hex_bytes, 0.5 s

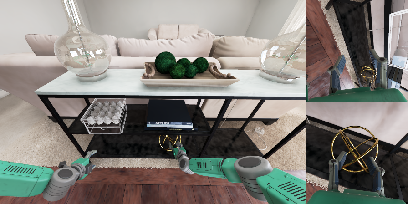R 164 765 498, -17 37 91, 98 0 19, 56. L -330 619 306, 1 68 73, 1 -73 68, 65. Base. Head 0 36. Camera 896, 0 59 81, 100 0 0

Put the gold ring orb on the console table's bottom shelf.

80580179B80080080083D800800800800800800717800800800800800
